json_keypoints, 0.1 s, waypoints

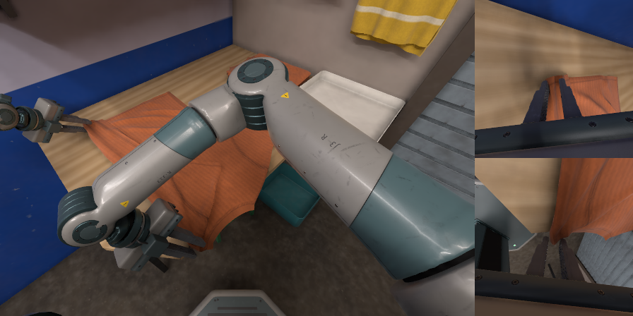R 288 104 823, 8 -49 -87, 67 -62 41, 22. L 719 569 830, 68 -16 -72, 56 -52 64, 22. Base. Head 0 50. Camera 132 4 1348, 64 0 -77, 0 -100 0
{"right": {"points": [278.5, 163.4, 926.8, 273.4, 117.6, 814.0, 301.7, 91.2, 831.4]}, "left": {"points": [638.3, 588.1, 916.7, 731.1, 557.8, 843.8, 707.4, 579.8, 816.6]}, "base": [0.0, 0.0, 0.000], "head": [0.000, 0.873]}

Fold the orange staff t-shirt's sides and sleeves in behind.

{"right": {"points": [270.0, 169.4, 934.8, 264.7, 124.5, 821.6, 293.2, 98.2, 838.6]}, "left": {"points": [623.6, 599.2, 922.0, 716.7, 568.9, 849.4, 692.5, 591.4, 821.8]}, "base": [1.2, 0.1, 0.000], "head": [-0.007, 0.873]}
